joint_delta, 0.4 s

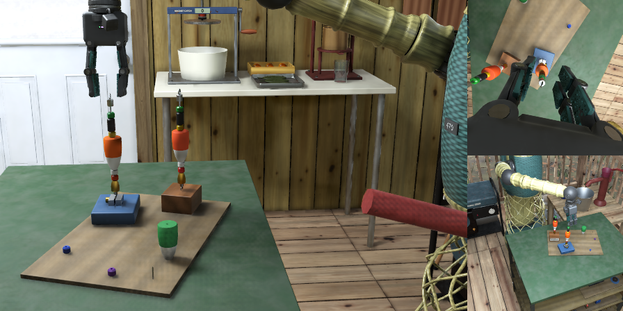R joints 112 11 72 53 121 87 -46, 951 18 296, 1 15 -99, 100 -9 0, 42. Torso joints 575. Camera 857 1235 531, -12 -95 -30, -99 13 0

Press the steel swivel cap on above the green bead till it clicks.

R527548505515502533475523
